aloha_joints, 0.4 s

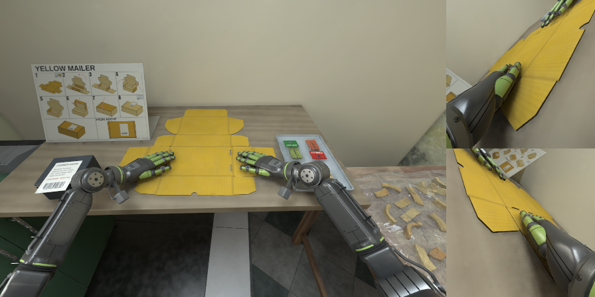R joints 25 31 -23 96 59 -52 -22, 550 -149 814, 25 24 -94, 70 62 35, 31, tips 56 104 75, 27 144 97, 4 155 100, -18 146 96, -39 121 88. L joints 24 32 -15 90 66 -55 -33, 564 214 813, 26 -23 -94, -71 61 -35, 31, tips 55 -104 74, 27 -144 96, 4 -155 100, -18 -146 96, -39 -122 87. Torso joints 378. Base. Head -3 41. Camera 105 -4 1355, 75 -4 -66, -5 -100 0
[0.414, 0.567, -0.253, 1.575, 1.147, -0.961, -0.584, 0.32, 0.055, -0.104, 0.074, 0.027, -0.144, 0.096, 0.004, -0.155, 0.100, -0.018, -0.146, 0.096, -0.039, -0.122, 0.087, 0.432, 0.542, -0.399, 1.675, 1.021, -0.915, -0.384, 0.32, 0.056, 0.104, 0.075, 0.027, 0.144, 0.097, 0.004, 0.155, 0.100, -0.018, 0.146, 0.096, -0.039, 0.121, 0.088, 0.378, 0.000, 0.000, 0.000, -0.055, 0.715]

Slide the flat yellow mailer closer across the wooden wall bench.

[0.260, 0.630, -0.205, 1.761, 1.116, -0.949, -0.495, 0.31, 0.055, -0.104, 0.074, 0.027, -0.143, 0.098, 0.004, -0.152, 0.104, -0.018, -0.144, 0.097, -0.040, -0.124, 0.084, 0.309, 0.580, -0.360, 1.836, 0.969, -0.940, -0.307, 0.31, 0.055, 0.104, 0.075, 0.027, 0.144, 0.094, 0.004, 0.152, 0.103, -0.018, 0.145, 0.098, -0.041, 0.124, 0.083, 0.378, 0.000, 0.000, 0.000, -0.053, 0.712]
